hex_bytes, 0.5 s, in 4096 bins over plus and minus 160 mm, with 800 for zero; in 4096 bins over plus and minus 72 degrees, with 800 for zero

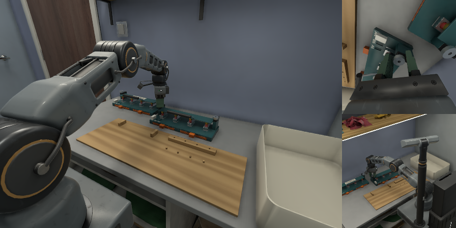R -56 290 776, 0 100 0, -14 0 99, 33. Base. Camera 377, 0 41 91, 100 -1 0

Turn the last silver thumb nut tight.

7FF7FF7FF7F680029DCCA800800800
